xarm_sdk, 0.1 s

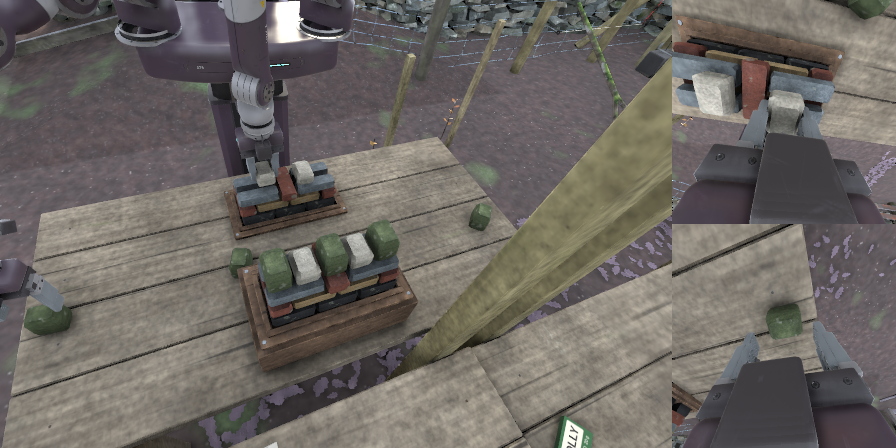R 510 -457 887, 0 0 -100, 1 -100 0, 79. L 273 4 937, -1 0 -100, 12 -99 0, 43. Base. Camera 877 -15 1513, -57 21 -79, 24 97 8
right.set_servo_cartesian([510.4, -457.3, 887.5, -179.9, -0.2, 0.3])
right.set_gripper_position(714)
left.set_servo_cartesian([273.1, 3.6, 936.5, -179.8, 0.3, 6.9])
left.set_gripper_position(386)
base.move(0.0, 0.0, 0.0)

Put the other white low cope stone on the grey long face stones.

right.set_servo_cartesian([509.9, -457.7, 862.1, -180.0, -0.3, 0.3])
left.set_servo_cartesian([272.2, 4.1, 928.9, -179.8, 0.4, 6.9])
left.set_gripper_position(302)
base.move(0.0, -0.1, 0.0)
